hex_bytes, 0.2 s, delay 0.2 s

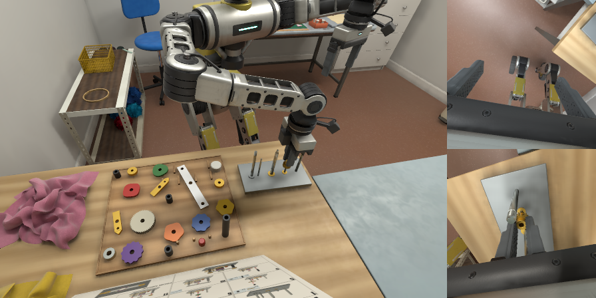R 206 495 457, 0 100 0, 17 0 -99, 14. L 371 316 692, 0 100 0, -84 0 -55, 110. Base. Camera 571, 2 71 71, 100 -2 0

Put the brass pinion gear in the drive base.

7FD7FF88D800800800FFF800800800800800800000800800800
